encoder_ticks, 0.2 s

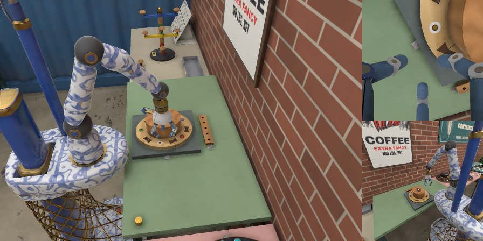R joints 5 15 18 128 -5 38 -17, 404 72 159, 1 3 -100, 84 55 3, 48, tips 0 -32 147, 28 16 146, -28 16 147. Torso joints 583. Base. Camera 380 -859 1068, 8 74 -67, 99 -13 -2
2110,2215,2253,3499,1989,2476,1853,48,0,-32,147,28,16,146,-28,16,147,583,0,0,2048

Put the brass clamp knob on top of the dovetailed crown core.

2183,2217,2234,3537,1979,2439,1732,39,0,-28,146,25,15,146,-24,14,146,583,0,0,2048
